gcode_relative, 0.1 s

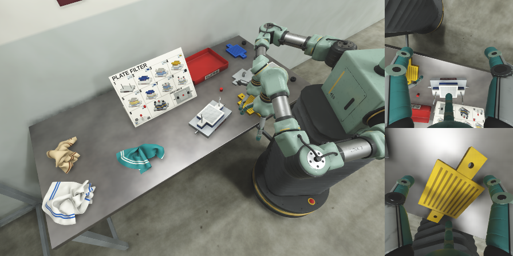R 391 -215 32, 0 0 -100, -85 -52 0, 142, tips 0 -80 147, 70 40 147, -69 40 147. L 443 56 211, 0 0 -100, 22 98 0, 142, tips 0 82 147, 71 -41 147, -71 -41 147. Base. Camera 705 561 913, 3 -57 -82, -100 2 -5

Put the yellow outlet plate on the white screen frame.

T1 G91 G1 X0.2 Y0.2 Z-1.8 A0.0 B0.0 C0.0 S141.8
